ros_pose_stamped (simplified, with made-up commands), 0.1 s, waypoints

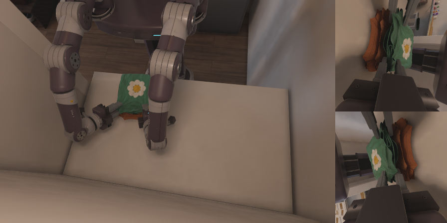R 418 -98 67, -71 42 -56, 61 0 -79, 25. L 415 25 66, -70 -43 -57, -63 -1 78, 25. Base. Camera 706 249 916, -32 -14 -94, -14 99 -9
right_pose: {position: {x: 0.4184, y: -0.0981, z: 0.0673}, orientation: {x: -0.688, y: -0.553, z: 0.165, w: 0.441}}
right_gripper: {position: 0.0249}
left_pose: {position: {x: 0.4153, y: 0.0246, z: 0.0660}, orientation: {x: 0.691, y: -0.554, z: -0.159, w: 0.436}}
left_gripper: {position: 0.0253}
base: {forward: 0.0000, left: 0.0000, turn_left: 0.000}

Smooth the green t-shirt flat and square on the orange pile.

right_pose: {position: {x: 0.4156, y: -0.0976, z: 0.0699}, orientation: {x: -0.685, y: -0.557, z: 0.165, w: 0.440}}
right_gripper: {position: 0.0248}
left_pose: {position: {x: 0.4135, y: 0.0250, z: 0.0682}, orientation: {x: 0.690, y: -0.558, z: -0.156, w: 0.434}}
